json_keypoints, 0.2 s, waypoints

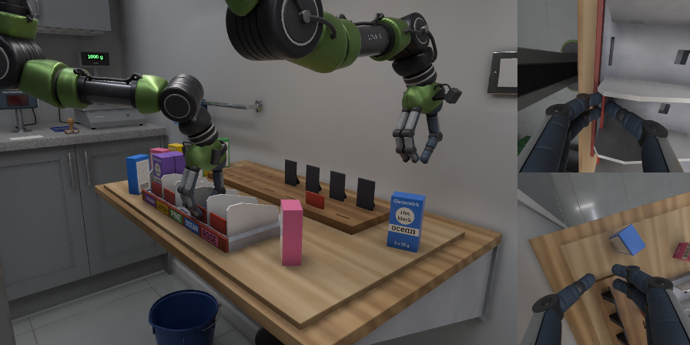R 656 -232 180, -17 -11 -98, -97 21 14, 23, tips 0 -21 146, 12 20 146, -12 20 146. L 300 47 63, -19 -1 -98, 98 -1 -19, 2, tips 0 10 144, 12 -9 146, -12 -9 146. Base. Camera -72 -621 338, 60 76 -25, 78 -62 0
{"right": {"points": [675.7, -219.1, 297.2, 676.5, -236.7, 176.5, 634.5, -227.6, 182.7], "thumb": [0.0, -20.8, 145.6], "index": [11.5, 19.8, 146.4], "middle": [-11.5, 19.6, 146.4]}, "left": {"points": [321.8, 47.6, 180.7, 310.5, 46.7, 60.7, 288.7, 46.9, 64.8], "thumb": [0.0, 10.5, 143.6], "index": [11.5, -9.0, 146.3], "middle": [-11.5, -8.7, 146.3]}, "base": [0.0, 0.0, 0.000]}

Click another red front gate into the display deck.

{"right": {"points": [676.2, -219.0, 297.0, 676.9, -236.6, 176.4, 634.9, -227.5, 182.6], "thumb": [0.0, -21.4, 144.6], "index": [11.5, 19.3, 146.5], "middle": [-11.5, 19.3, 146.6]}, "left": {"points": [326.4, 47.4, 227.9, 325.8, 46.3, 105.9, 283.2, 46.3, 113.8], "thumb": [0.0, 20.7, 145.0], "index": [11.5, -20.0, 146.8], "middle": [-11.5, -19.7, 146.7]}, "base": [-0.5, 0.1, 0.000]}
